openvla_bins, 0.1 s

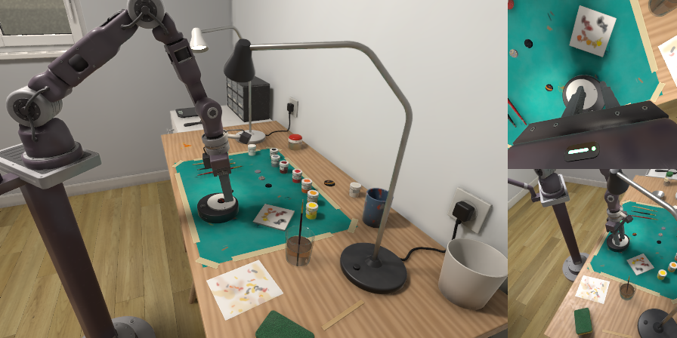R -76 70 863, 14 84 52, 15 50 -85, 36. Camera 554, 0 -88 -47

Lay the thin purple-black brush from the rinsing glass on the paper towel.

136 131 117 132 130 115 83
